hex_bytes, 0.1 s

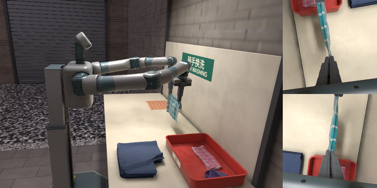R 296 455 1391, -3 99 12, 98 1 20, 3. L 257 455 1579, 2 99 -12, -98 0 -20, 3. Base. Camera 775, 1 29 96, 100 -4 0

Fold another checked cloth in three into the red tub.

7FB7FF7FF800800800FCC805801800800800800F7E7F9689801
